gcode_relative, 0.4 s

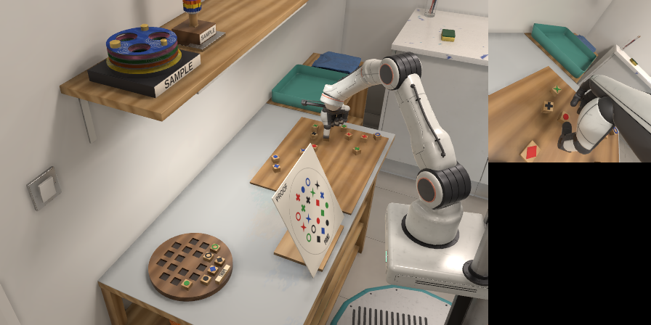R 420 -616 808, 0 -1 -100, -6 -100 1, 27, tips 23 33 155, 24 100 156, 8 62 105, -14 57 94, -30 55 85. Base. Camera 368 1173 1971, 18 -78 -60, -98 -22 -2

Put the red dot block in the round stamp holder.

G91 G1 X-3.8 Y-3.0 Z-12.7 A0.0 B-0.3 C0.0 S17.7
M100 (thumb) 0.9 6.9 -0.6
M100 (index) 0.0 -4.0 0.1
